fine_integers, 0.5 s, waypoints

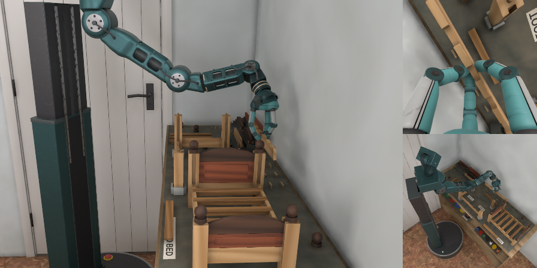R 688 37 188, 9 -23 -97, -78 58 -21, 6, tips 0 -8 151, 15 8 153, -7 4 151. Base. Camera 863 -1206 580, -30 91 -30, 95 32 2
68774,3734,18752,13705,-27773,3878,571,0,-800,15101,1470,849,15327,-735,424,15093,0,0,0

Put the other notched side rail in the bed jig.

56420,10122,24160,13295,-27399,3837,0,200,-200,14799,-829,-451,13827,468,522,14590,-11,0,-3
